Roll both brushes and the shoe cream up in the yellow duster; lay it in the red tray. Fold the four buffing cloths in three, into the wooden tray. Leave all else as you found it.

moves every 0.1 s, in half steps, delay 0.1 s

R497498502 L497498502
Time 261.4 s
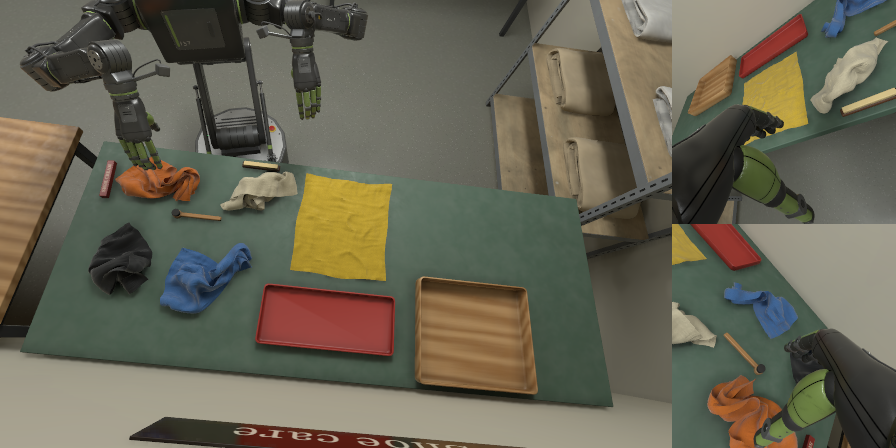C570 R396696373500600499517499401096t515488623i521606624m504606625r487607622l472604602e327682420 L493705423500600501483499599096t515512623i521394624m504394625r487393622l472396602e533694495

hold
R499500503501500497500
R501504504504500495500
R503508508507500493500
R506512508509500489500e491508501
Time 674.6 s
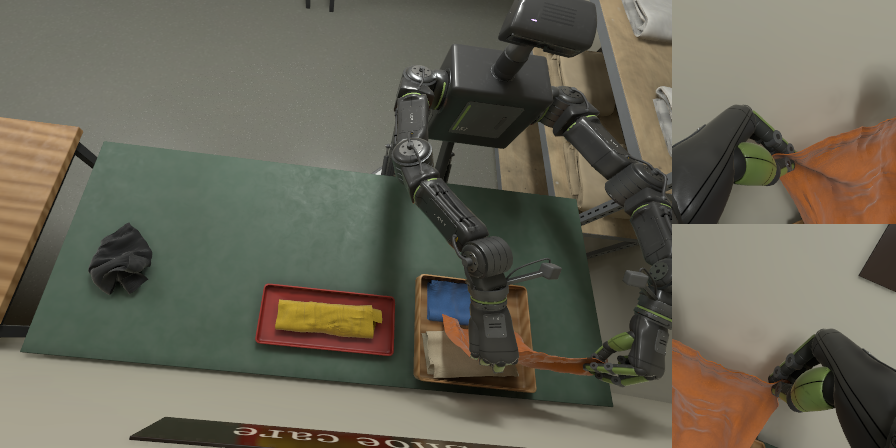C570 R592663240530587461489463408000t515541624i525549625m506545625r490543556l478542551e561663348 L644667234461587469510537592000t514457624i524452625m506450626r490457556l478458551e697662335

hold
R499498506
hold
hold
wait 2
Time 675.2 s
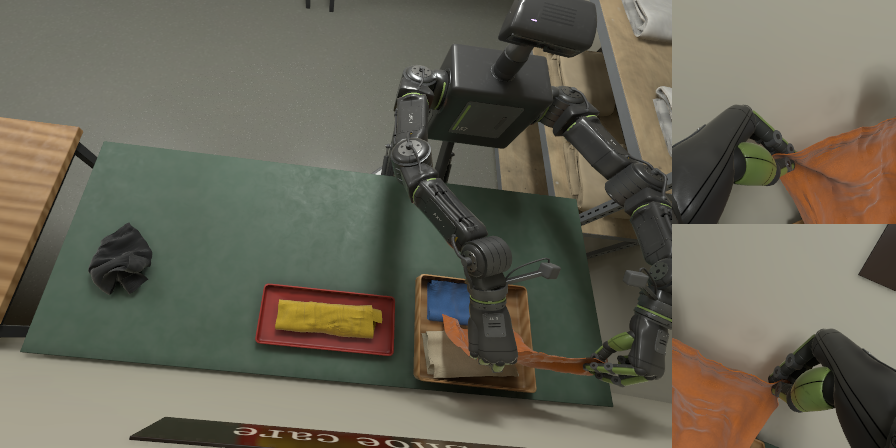C570 R592663240530587461489463408000t515541624i525549625m506545625r490543556l478542551e560663348 L644667234461587469510537592000t514457624i524452625m506450626r490457556l478458551e697662335

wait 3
R500496493494500502500 L499498491493500500500
R498496480487500502500 L497502478487500502500
R498504472487500502500 L498514472487500502500
R497516471488502501500 L500524471488500501500
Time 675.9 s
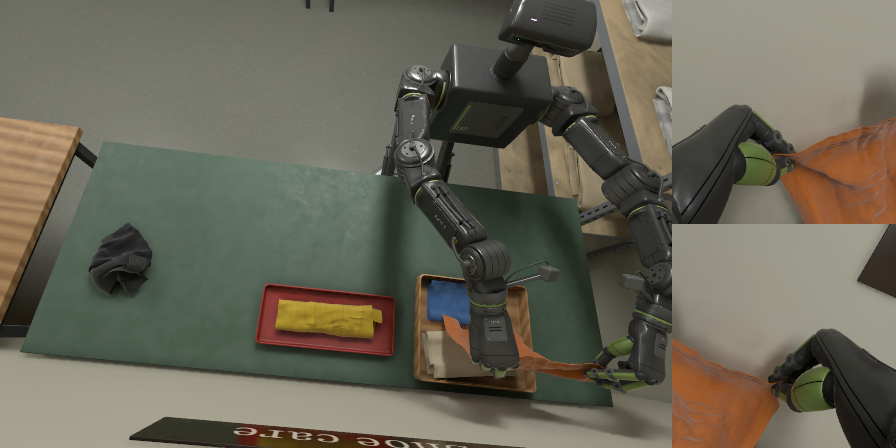C570 R592663235529585455490456411000t515541624i525549625m506545625r490543556l478542551e564664347 L643668229461584463510544589000t514457624i524453625m506450626r490457556l478458551e695664334

R500528478490500500500 L497530478491500501500
R498538487491500501500 L497536485492500503500
R496540491 L498536490494500502500
R498542490496500501500 L499538488494500499500
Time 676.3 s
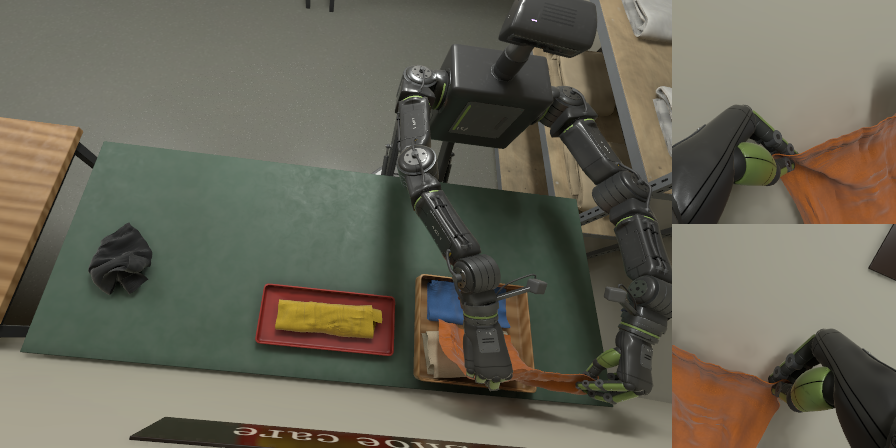C570 R591671230528582451490451413000t515541624i525549625m506544625r490543556l478542551e565669346 L643676224459582459510549587000t513457624i524453625m506450626r490457556l478458551e693670333

R499540488493500500500 L498538487494498499500
R498540487 L499540484494498502500
R498538487496500501500 L497538485494500502500
R500538490494500502500 L499540488496500501500
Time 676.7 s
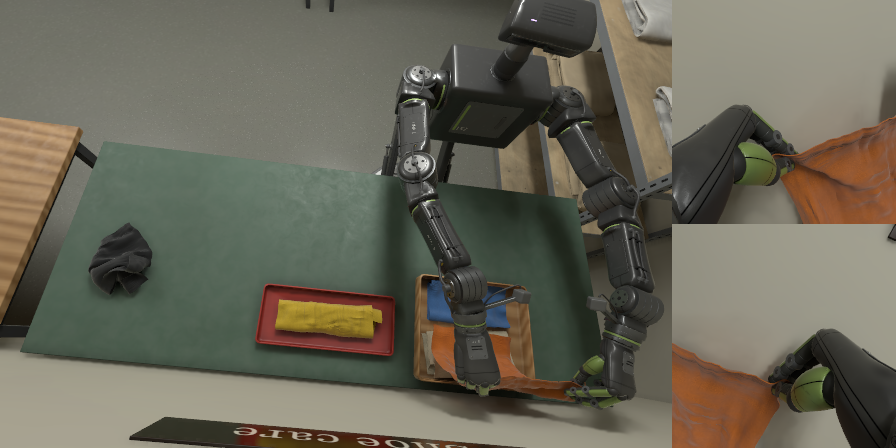C570 R591680225528580447490448415000t515541624i525549625m506544625r490543556l478542551e568674345 L642685219459580455509552585000t513457624i524453625m506450626r490457556l478458551e690675332

R502540499498500501500 L501540497
R501540509502500499500 L500538507503500501500e506512501
R502534523506500498500e462520502 L503534522507500500500e529508500
R502528535509500499500 L504524534509500499500
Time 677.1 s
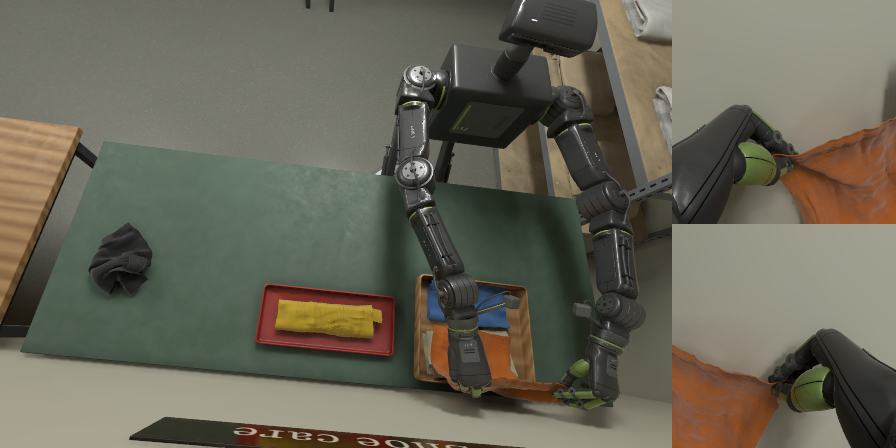C570 R591690226528581449490449414000t515541624i525549625m506544625r490543556l478542551e564678345 L643694219459580457509551586000t513457624i524453625m506450626r490457556l478458551e692678332

R502524542509500499500 L504524544510500498500
R504520544509500499500 L505518545509500499500
R505520545509500499500 L505518545509500499500
R505518545509500499500 L505518545509500499500
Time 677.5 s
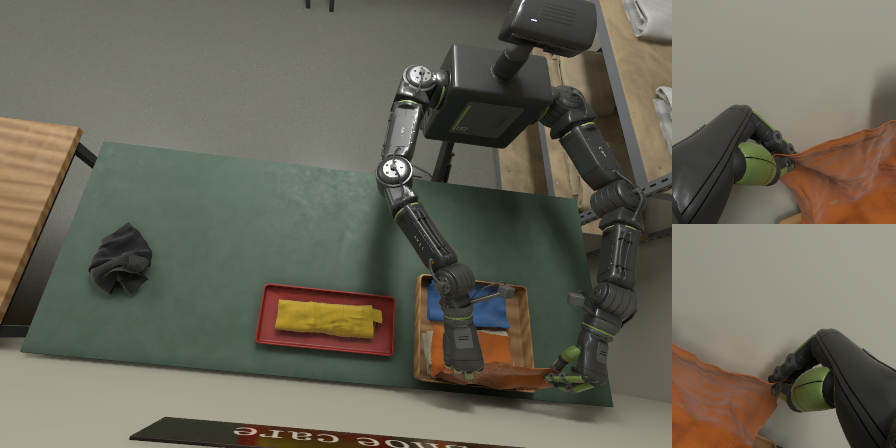C570 R592695235528584454489455411000t515541624i525549625m506544625r490543556l478542551e552682347 L644699228460584462510545589000t514457624i524453625m506450626r490457556l478458551e704679334

R504518544509500499500 L505518545509500499500
R505516543509500499500 L505518543509502499500
R506518540510500498500 L504520541509502499500
R505522538512500499500 L504520541510500498500
